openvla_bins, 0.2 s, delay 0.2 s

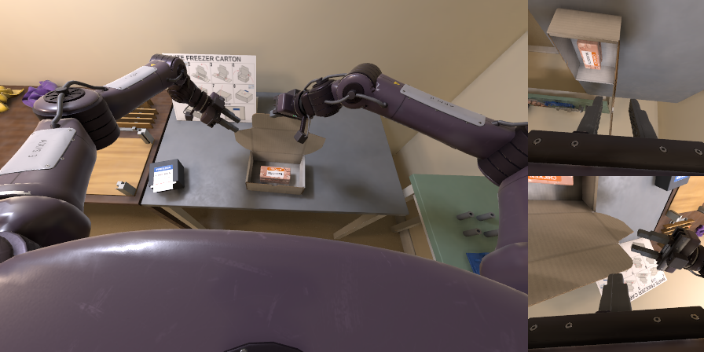R 33 -198 634, -53 -9 85, -85 -4 -53, 0. L -105 -192 739, 74 38 55, 9 -87 48, 36. Base. Camera 808, 0 -45 -89

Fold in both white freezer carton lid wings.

115 122 146 128 128 128 0 144 137 141 128 128 128 63 128 128 128
